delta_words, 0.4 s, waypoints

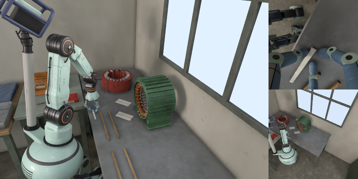R -273 796 1094, 3 100 -6, 94 0 35, 25, tips 0 -20 146, 17 11 145, -18 11 147. Base. Camera 810, 1 50 87, 100 -2 0

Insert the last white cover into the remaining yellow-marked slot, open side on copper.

R down 6 near 2 tipaway 0 close 2t500503501i499499502m504497500 B500500500
